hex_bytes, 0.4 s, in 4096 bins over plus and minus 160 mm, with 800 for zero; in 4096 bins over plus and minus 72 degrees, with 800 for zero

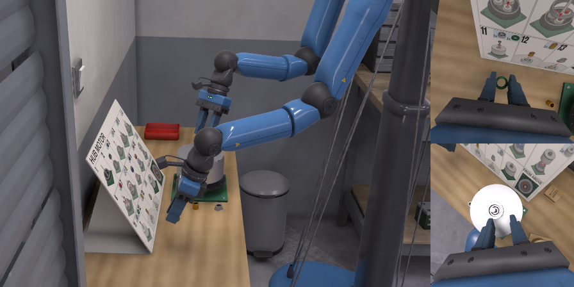R -11 664 1572, -27 91 -33, -78 0 63, 34. L -84 757 1243, -39 92 -1, -1 1 100, 27. Base. Camera 838, 1 41 91, 100 -3 0

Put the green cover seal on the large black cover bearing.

52B9A466C800800800A42865CDC54C7017E0A46FFF800800800
